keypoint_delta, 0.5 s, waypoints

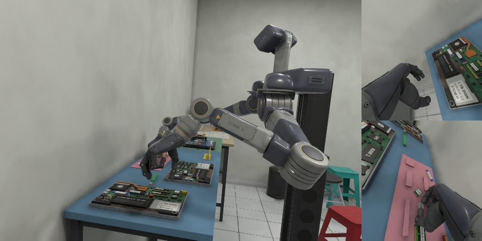R -119 401 1429, -1 100 0, -58 -1 -81, 6, tips 18 31 106, 18 61 108, 7 44 71, -10 40 63, -21 39 57. L -46 251 725, 0 100 0, 100 0 2, 52, tips 15 -13 124, 24 -80 125, 7 -80 125, -10 -40 66, -22 -39 60. Base. Camera 404, 1 11 99, 100 -7 0

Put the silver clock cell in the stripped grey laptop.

R501468500496499496503499506t500502499i501495498m500500494r500501495l500501496 L500500500505500500496500500t500501500r500500500l500499500 B500500500
